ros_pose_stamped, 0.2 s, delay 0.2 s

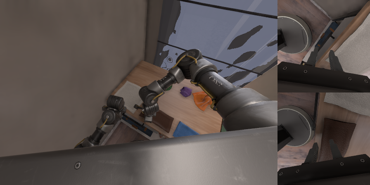R 350 -96 796, 9 -3 -100, 97 -24 9, 35. L 397 91 796, 8 -2 -100, 97 -24 9, 33. Base. Head -6 57. Camera 119 -7 1490, 54 -5 -84, -10 -99 0
right_pose: {position: {x: 0.3496, y: -0.0957, z: 0.7958}, orientation: {x: 0.786, y: 0.616, z: 0.026, w: 0.037}}
right_gripper: {position: 0.0346}
left_pose: {position: {x: 0.3971, y: 0.0914, z: 0.7956}, orientation: {x: 0.786, y: 0.617, z: 0.027, w: 0.034}}
left_gripper: {position: 0.0330}
base: {forward: 0.0000, left: 0.0000, turn_left: 0.000}
head: {pan: -0.100, tilt: 1.000}

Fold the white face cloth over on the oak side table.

right_pose: {position: {x: 0.3777, y: -0.0889, z: 0.7951}, orientation: {x: 0.808, y: 0.587, z: 0.022, w: 0.030}}
left_pose: {position: {x: 0.4351, y: 0.0918, z: 0.7950}, orientation: {x: 0.808, y: 0.588, z: 0.027, w: 0.025}}
